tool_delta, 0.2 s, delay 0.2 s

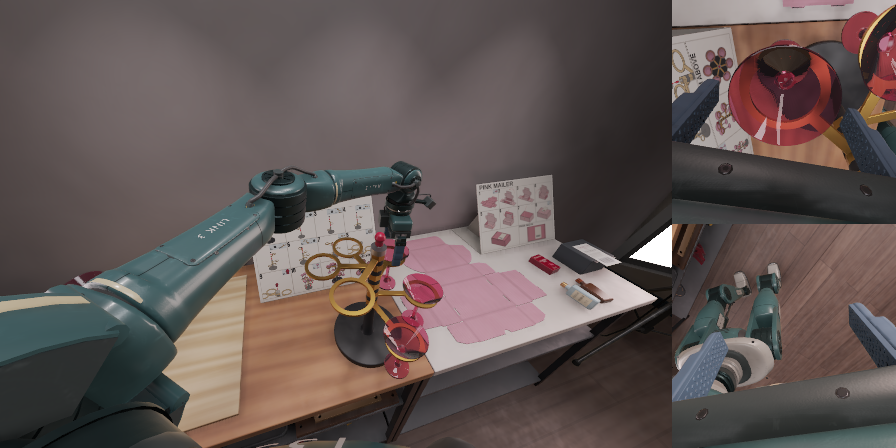R 305 188 -26, 0 100 0, 90 0 -43, 110. L 157 410 486, 0 100 1, -1 1 -100, 110. Base. Head 25 34. Camera 661, 0 56 83, 100 0 0

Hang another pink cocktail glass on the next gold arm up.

R500500500 L444489463500500500500 B500500500
